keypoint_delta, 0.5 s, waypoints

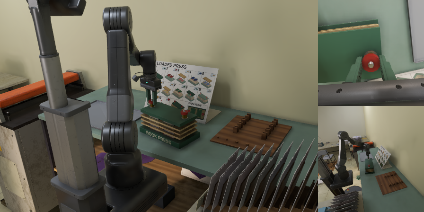R -75 605 1515, 0 100 0, -67 0 74, 33. Base. Camera 760, -3 39 92, 100 7 0

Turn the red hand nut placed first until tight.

R499500500451500499552500502 B500500500
